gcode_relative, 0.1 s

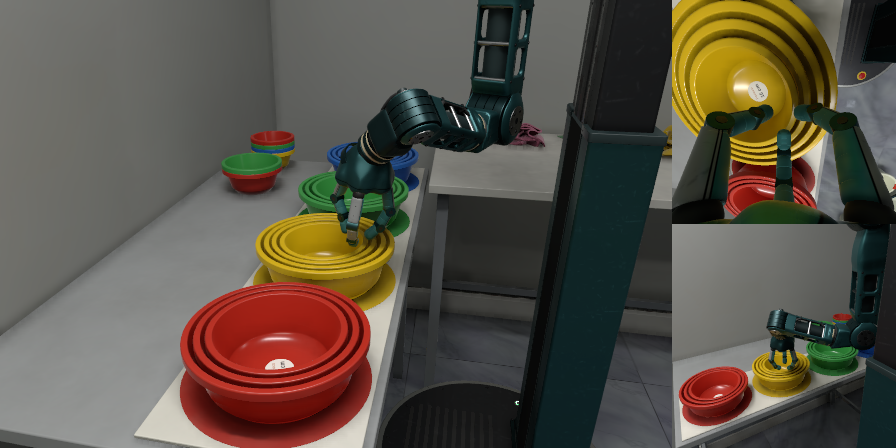R 287 164 106, 14 -8 -99, -85 51 -16, 29, tips 0 -24 152, 19 11 152, -20 11 152. Base. Camera 119 992 495, 22 -89 -40, -97 -24 -1

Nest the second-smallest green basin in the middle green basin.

G91 G1 X7.2 Y-8.6 Z1.3 A0.1 B0.0 C-4.0 S29.1
